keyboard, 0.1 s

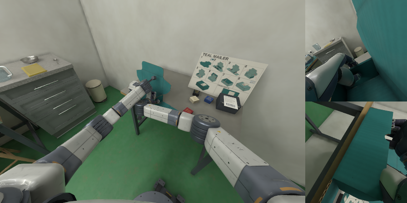R 42 503 561, 82 38 44, -48 1 88, 0, tips 17 36 106, 20 50 108, 6 45 62, -10 43 56, -22 41 51. L -124 490 647, -7 92 39, 72 32 -62, 10, tips 17 -38 123, 25 -64 126, 5 -63 126, -10 -43 56, -22 -42 51. Base. Head 6 44. Camera 1341, 0 69 73, 100 0 0

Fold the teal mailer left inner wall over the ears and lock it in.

L> f3 x10 middle 0 1 -1
